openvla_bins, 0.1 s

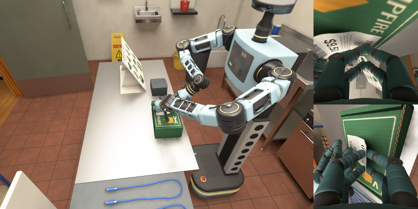R 94 10 1075, -66 60 45, 75 45 49, 0, tips 18 -7 130, 19 7 130, -19 5 131, -19 -8 131. L 6 14 1079, -26 9 96, -94 22 -28, 0, tips 18 4 129, 19 -5 129, -19 -5 130, -19 5 130. Base. Camera 834, 2 -75 -66

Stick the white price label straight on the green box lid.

128 128 128 128 128 128 20 128 124 128 128 132 128 128 133 128 128 124 128 128 128 128 128 128 128 0 128 128 128 128 128 128 128 128 128 128 128 128 128 128 128
